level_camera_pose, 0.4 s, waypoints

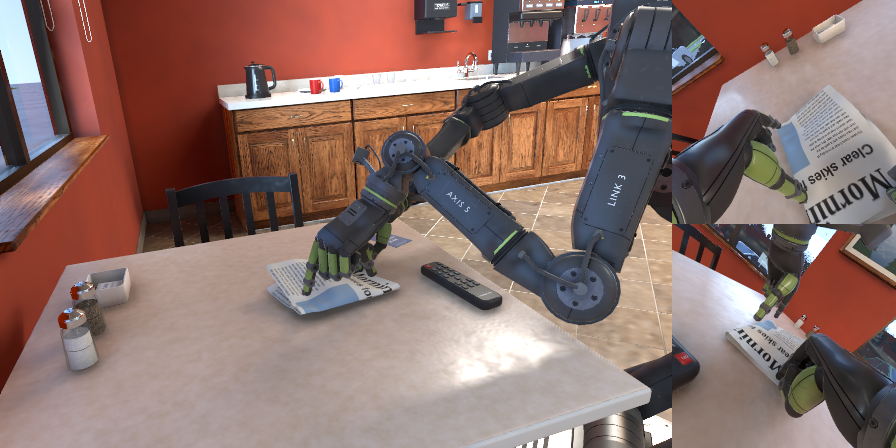R 23 381 849, -33 88 -34, -62 -47 -62, 0, tips 21 44 80, 17 48 125, 6 44 75, -10 40 66, -22 39 60. L -15 342 713, -6 99 12, 88 0 47, 72, tips 15 12 123, 15 -106 123, 6 -44 74, -10 -40 66, -21 -39 60. Camera 393, -2 33 94, 100 6 0
R506595462467588466438453438000t500500500i500500500m500500500r500500500l500500500 L496586428494599512588500547072t500500500i500500500m500500500r500500500l500500500

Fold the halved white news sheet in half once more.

R506596463467588467437453438000t500501501i498501500m500499500 L496591428t500501500i500501501
